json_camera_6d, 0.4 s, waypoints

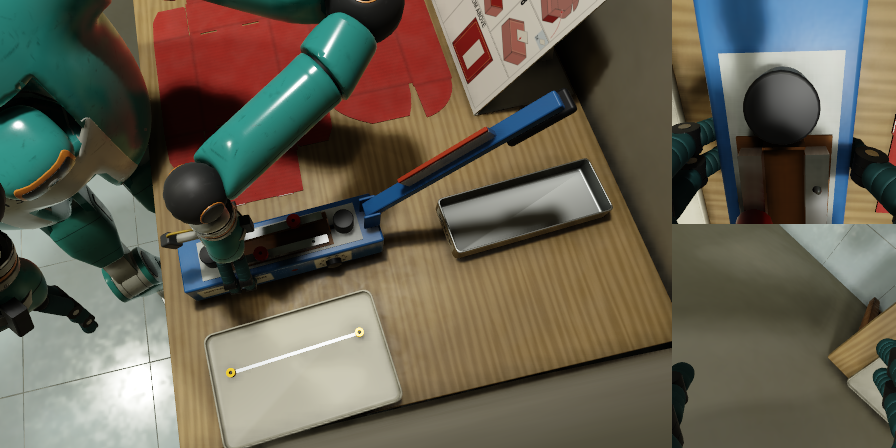R -335 146 543, -19 70 69, 54 -51 67, 126, tips 0 -75 146, 12 74 147, -12 74 147. L -151 48 810, 5 35 93, -18 -92 36, 79, tips 0 49 146, 12 -48 147, -12 -46 147. Base. Camera 829, -5 -34 -94
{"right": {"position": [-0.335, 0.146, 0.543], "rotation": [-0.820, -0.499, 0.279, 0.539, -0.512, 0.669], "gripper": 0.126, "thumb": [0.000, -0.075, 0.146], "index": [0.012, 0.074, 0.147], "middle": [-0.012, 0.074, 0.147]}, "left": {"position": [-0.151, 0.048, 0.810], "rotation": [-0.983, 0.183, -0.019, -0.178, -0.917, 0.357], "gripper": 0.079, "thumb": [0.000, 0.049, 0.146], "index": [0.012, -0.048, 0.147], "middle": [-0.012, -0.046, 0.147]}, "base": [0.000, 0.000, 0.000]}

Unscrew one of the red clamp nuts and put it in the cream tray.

{"right": {"position": [-0.335, 0.146, 0.543], "rotation": [-0.820, -0.499, 0.280, 0.540, -0.511, 0.669], "gripper": 0.126, "thumb": [0.000, -0.075, 0.146], "index": [0.012, 0.074, 0.147], "middle": [-0.012, 0.074, 0.147]}, "left": {"position": [-0.153, 0.047, 0.810], "rotation": [-0.991, 0.135, 0.001, -0.126, -0.925, 0.358], "gripper": 0.086, "thumb": [0.000, 0.052, 0.146], "index": [0.012, -0.052, 0.147], "middle": [-0.012, -0.051, 0.147]}, "base": [0.000, 0.000, 0.000]}
